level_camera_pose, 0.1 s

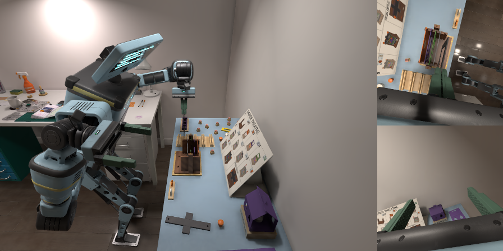R -125 315 406, 99 9 -14, -15 8 -99, 110. L -25 486 911, 0 96 -29, -100 1 2, 1. Base. Camera 778, 0 53 85, 100 0 0
R469579352599509486485508401110 L494622478500596471400501502001 B500500500

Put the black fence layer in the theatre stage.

L493625467500595470400500502000
